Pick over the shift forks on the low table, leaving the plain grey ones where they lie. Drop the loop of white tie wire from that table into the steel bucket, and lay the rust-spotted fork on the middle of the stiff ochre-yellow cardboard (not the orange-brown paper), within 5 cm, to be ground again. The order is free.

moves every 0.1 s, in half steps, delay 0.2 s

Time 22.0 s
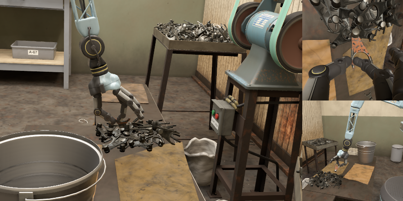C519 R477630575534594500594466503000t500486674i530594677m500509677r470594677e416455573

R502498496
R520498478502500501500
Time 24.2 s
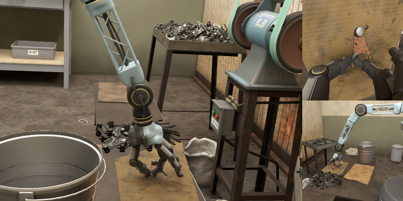C519 R512658535521598501598479502000t500487674i530594677m500509677r470594677e436493529

Rt500499500m500499500
Rm500500499
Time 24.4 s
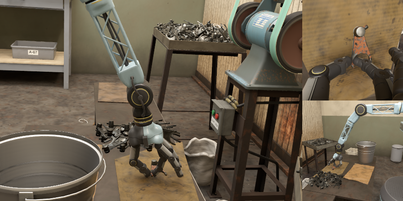C519 R512659535521598501598479502001t500486674i530594677m500510678r470594677e436493529

R500500500t500499499m500500499
Rm500500499
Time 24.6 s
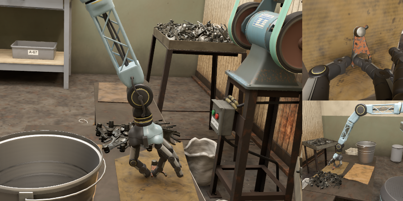C519 R512659535521598501598479502004t500485675i530594677m500512678r470594677e436493529

Rt500497500m500502499
Rt500492501i500510495m500508500r500510495
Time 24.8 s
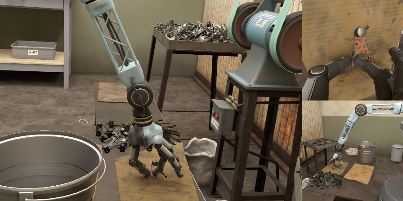C519 R512659535521598501598479502005t500484674i530594677m500512678r470594677e436493529

Rt500487501i500517491m500512500r500517491
Rt500482502i500520488m500514501r500520488
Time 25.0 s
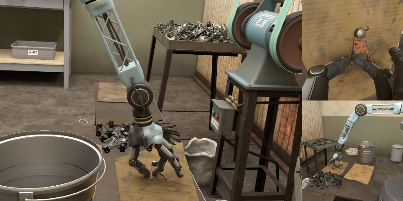C519 R513659535521598501598479502009t500482674i530596676m500515677r470596676e436493529

Rt500479501i500516489m500511500r500516489
Rt500480501i500514490m500507500r500514490
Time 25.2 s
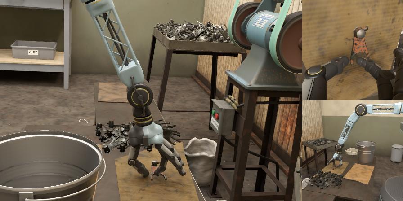C519 R513658535521598501598479502024t500476674i530609669m500523678r470609669e436493529

Rt500483501i500510492r500510492
Rt500486501
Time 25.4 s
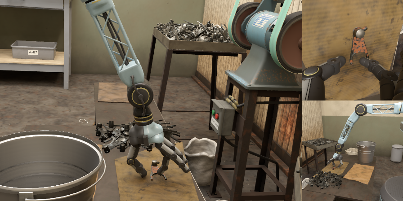C519 R513658535521598501598479502038t500467674i530619662m500529678r470619662e436492529

Rt500489502
hold
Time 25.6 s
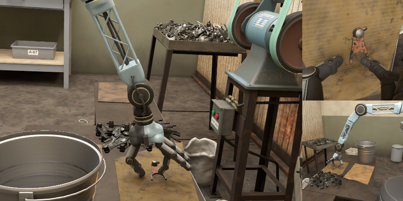C519 R513658535521598501598479502044t500463674i530623658m500530678r470623658e436492529

Rt500492503
Rt500493503
hold
Rt500494502
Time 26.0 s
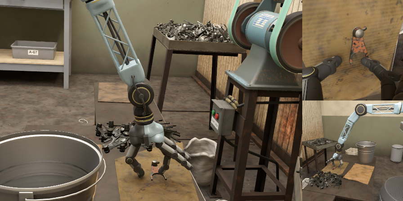C519 R513657535521598501598479502045t500462675i530624657m500530678r470624657e436492529

Rt500495502
hold
Rt500495502
Rt500496502
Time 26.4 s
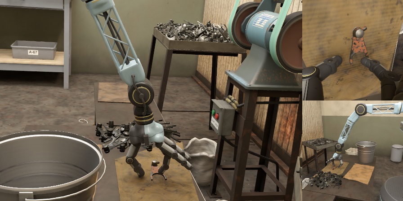C519 R513657535520598501598480502044t500464676i530624657m500530678r470624657e436492529

hold
Rt500496502
Rt500496502
Rt500497502
hold
Rt500497501
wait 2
R498508499
R498490499t500498500
R498466499
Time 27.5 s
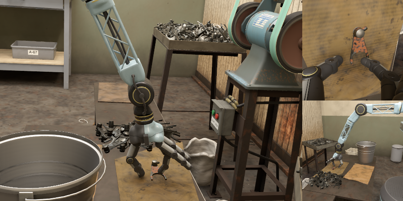C519 R513657535520598501598480502043t500464677i530624657m500530678r470624657e436492529

R496442500t500501499
R489430500t500504499
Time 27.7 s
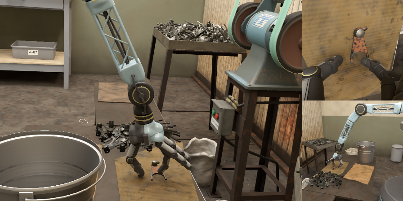C519 R512656535520598501598480502045t500463677i530624657m500530678r470624657e436488529

R477426497t500504499
R467426497
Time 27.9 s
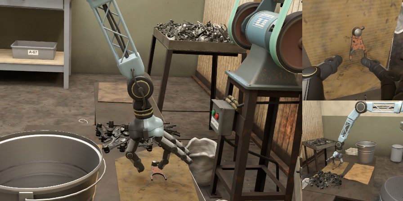C519 R511647535521598501598479502043t500464676i530624657m500530678r470624657e435480529

R460434496t500502500
R462448497
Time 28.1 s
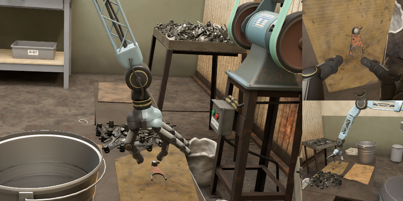C519 R509640535522598501598478502042t500465676i530624657m500530678r470624657e434471529

R477470499
R491490501
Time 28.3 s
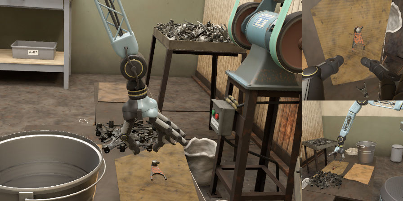C519 R504633534522598501598478502041t500466676i530624657m500530678r470624657e432463529

hold
hold
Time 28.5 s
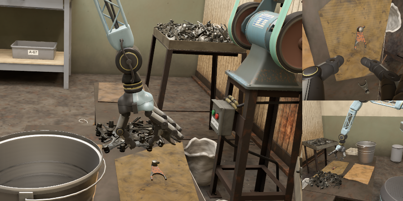C519 R502631534522598501598478502040t500467676i530624657m500530678r470624657e432462529

hold
hold
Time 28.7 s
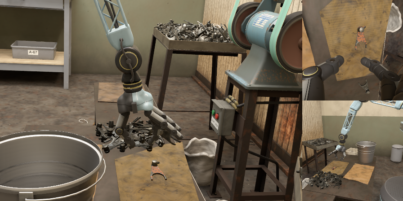C519 R502631534521598501598479502040t500467676i530624657m500530678r470624657e432462529

hold
hold
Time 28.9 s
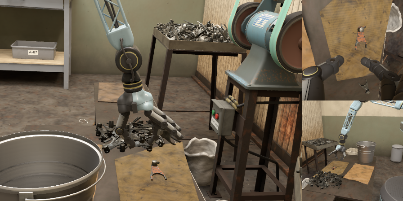C519 R502631534521598501598479502040t500467676i530624657m500530678r470624657e432462529

hold
hold
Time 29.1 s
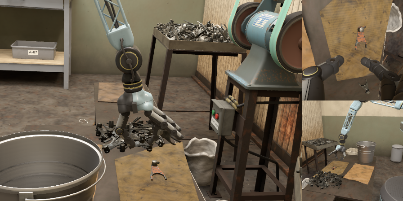C519 R502631534521598501598479502040t500467676i530624657m500530678r470624657e432462529

hold
hold
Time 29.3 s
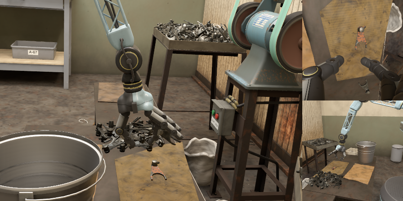C519 R502631534521598501598479502040t500467676i530624657m500530678r470624657e432462529

done
